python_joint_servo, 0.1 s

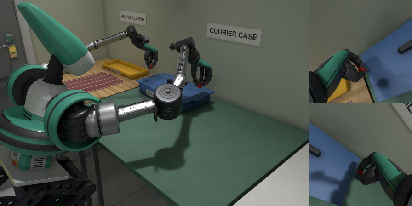R joints 116 31 -71 69 62 -83 39, 738 -170 134, 0 -1 -100, 100 -6 0, 12, tips 15 32 124, 20 56 125, 4 61 125, -12 53 122, -28 54 109. L joints 123 33 -84 63 76 -73 29, 755 194 134, 1 0 -100, -100 5 -1, 13, tips 15 -31 124, 21 -57 125, 4 -61 126, -12 -52 122, -28 -54 110. Torso joints 86. Base. Camera -209 -970 601, 58 69 -42, 76 -65 -2
right.servo_j([2.020, 0.533, -1.235, 1.210, 1.076, -1.454, 0.680])
right.gripper.move(0.012)
right.move_thumb(0.015, 0.032, 0.124)
right.move_index(0.020, 0.056, 0.125)
right.move_middle(0.004, 0.061, 0.125)
right.move_ring(-0.012, 0.053, 0.122)
right.move_little(-0.028, 0.054, 0.109)
left.servo_j([2.152, 0.570, -1.466, 1.103, 1.328, -1.272, 0.504])
left.gripper.move(0.013)
left.move_thumb(0.015, -0.031, 0.124)
left.move_index(0.021, -0.057, 0.125)
left.move_middle(0.004, -0.061, 0.126)
left.move_ring(-0.012, -0.052, 0.122)
left.move_little(-0.028, -0.054, 0.110)
torso.move(0.086)
base.move(0.000, 0.000, 0.000)

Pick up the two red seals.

right.servo_j([2.016, 0.528, -1.237, 1.205, 1.073, -1.449, 0.682])
right.gripper.move(0.000)
right.move_thumb(0.016, 0.046, 0.120)
right.move_index(0.020, 0.049, 0.123)
right.move_middle(0.005, 0.051, 0.121)
left.servo_j([2.145, 0.572, -1.467, 1.106, 1.325, -1.266, 0.506])
left.gripper.move(0.000)
left.move_thumb(0.015, -0.042, 0.121)
left.move_index(0.020, -0.052, 0.123)
left.move_middle(0.005, -0.054, 0.123)
left.move_ring(-0.013, -0.052, 0.122)
